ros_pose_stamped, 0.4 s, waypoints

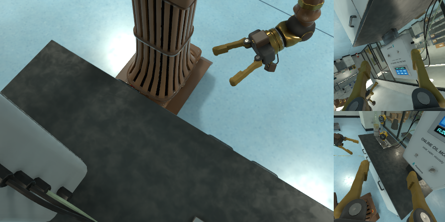R 391 -4 826, 51 72 -47, 79 -61 -8, 94. L 337 396 621, 76 -55 -36, 63 75 20, 100. Camera 768 454 1271, -33 -17 -93, -54 84 4
right_pose: {position: {x: 0.3909, y: -0.0040, z: 0.8259}, orientation: {x: -0.777, y: -0.359, z: -0.448, w: 0.258}}
right_gripper: {position: 0.0942}
left_pose: {position: {x: 0.3369, y: 0.3956, z: 0.6207}, orientation: {x: 0.334, y: 0.753, z: -0.116, w: 0.556}}
left_gripper: {position: 0.1000}

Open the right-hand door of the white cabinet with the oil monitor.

right_pose: {position: {x: 0.4130, y: 0.0017, z: 0.7504}, orientation: {x: -0.830, y: -0.292, z: -0.337, w: 0.335}}
right_gripper: {position: 0.0815}
left_pose: {position: {x: 0.3371, y: 0.3955, z: 0.6206}, orientation: {x: 0.335, y: 0.753, z: -0.116, w: 0.555}}
